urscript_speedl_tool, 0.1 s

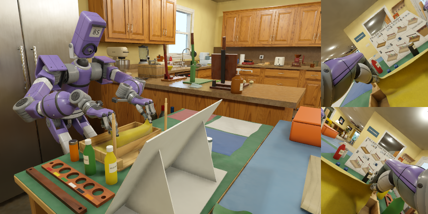R -179 319 773, 40 86 -30, 68 -50 -53, 0, tips 15 40 125, 24 49 125, 7 50 126, -10 43 56. L -46 320 944, 40 86 -31, -69 50 53, 0, tips 17 -40 126, 20 -51 126, 7 -45 63, -10 -43 55. Base. Camera 424, 0 26 97, 100 -1 0

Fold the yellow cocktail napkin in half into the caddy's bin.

speedl(in_tool([-0.001, -0.013, 0.020, 0.00, 0.00, 0.00]), a=5) # right
rq_move(255) # right
set_thumb([0.000, 0.000, 0.000]) # right
set_index([0.000, 0.000, 0.000]) # right
set_middle([0.000, 0.000, 0.000]) # right
set_ring([0.000, 0.000, 0.000]) # right
speedl(in_tool([0.003, 0.013, 0.020, 0.00, 0.00, 0.00]), a=5) # left
rq_move(254) # left
set_thumb([0.000, 0.000, 0.000]) # left
set_index([0.000, 0.000, 0.000]) # left
set_middle([0.000, 0.000, 0.000]) # left
set_ring([0.000, 0.000, 0.000]) # left
set_base([0.000, 0.000, 0.00])
